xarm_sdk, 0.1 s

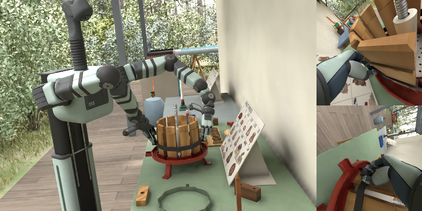R 289 182 136, 36 21 -91, -52 86 -1, 9, tips 12 27 105, 20 48 105, 7 48 105, -8 36 47. L 494 308 137, -15 -10 -98, -52 85 -1, 9, tips 15 -29 104, 21 -50 105, 6 -50 105, -9 -36 47. Base. Camera 1213 -999 686, -58 78 -24, 81 57 -10
right.set_servo_cartesian([289.4, 181.9, 135.9, -179.6, 24.4, -148.6])
right.set_gripper_position(93)
right.move_thumb(12.5, 26.9, 104.7)
right.move_index(20.0, 48.3, 105.5)
right.move_middle(6.6, 48.4, 105.0)
right.move_ring(-8.2, 35.8, 47.0)
left.set_servo_cartesian([493.9, 307.5, 136.6, -179.5, -10.7, -148.6])
left.set_gripper_position(95)
left.move_thumb(14.5, -28.7, 104.5)
left.move_index(21.5, -50.2, 105.4)
left.move_middle(5.8, -50.4, 104.6)
left.move_ring(-8.7, -36.4, 46.7)
base.move(0.0, 0.0, 0.0)

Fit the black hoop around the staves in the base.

right.set_servo_cartesian([289.9, 182.1, 138.2, -179.6, 24.4, -148.5])
right.set_gripper_position(96)
right.move_thumb(10.8, 27.5, 104.5)
right.move_index(19.9, 49.1, 105.5)
right.move_middle(4.6, 49.4, 105.0)
right.move_ring(-8.2, 35.1, 47.6)
left.set_servo_cartesian([495.1, 306.4, 157.4, -179.7, -10.3, -147.6])
left.set_gripper_position(104)
left.move_thumb(14.9, -28.3, 104.3)
left.move_index(22.1, -50.8, 105.2)
left.move_middle(6.0, -51.3, 104.5)
left.move_ring(-8.6, -35.5, 47.2)
